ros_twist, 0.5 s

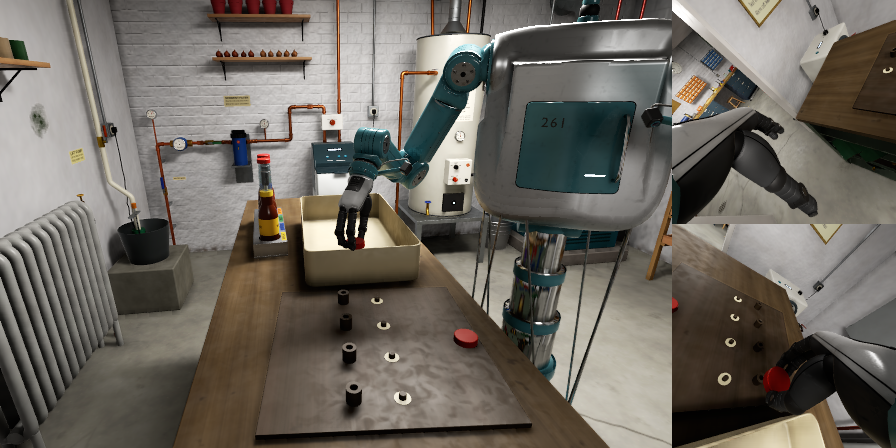R 341 -414 141, 1 0 -100, 98 -18 1, 35, tips 15 24 124, 24 74 125, 6 73 125. L 436 129 260, 0 0 -100, -100 0 0, 96, tips 15 12 123, 21 -106 124, 4 -106 125. Base. Camera 1066 -166 453, -87 -35 -34, -37 93 -1

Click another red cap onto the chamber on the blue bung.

right_twist: {linear: {x: -0.094, y: -0.193, z: 0.094}, angular: {x: 0.00, y: 0.01, z: -0.47}}
right_gripper: {position: 0.020}
right_thumb: {thumb_x: 0.000, thumb_y: 0.000, thumb_z: 0.000}
right_index: {index_x: 0.000, index_y: 0.000, index_z: 0.000}
right_middle: {middle_x: 0.000, middle_y: 0.000, middle_z: 0.000}
left_twist: {linear: {x: 0.000, y: 0.000, z: 0.000}, angular: {x: 0.00, y: 0.00, z: 0.00}}
left_gripper: {position: 0.096}
left_thumb: {thumb_x: 0.000, thumb_y: 0.000, thumb_z: 0.000}
left_index: {index_x: 0.000, index_y: 0.000, index_z: 0.000}
left_middle: {middle_x: 0.000, middle_y: 0.000, middle_z: 0.000}
cmd_vel: {linear: {x: 0.000, y: 0.000}, angular: {z: 0.000}}
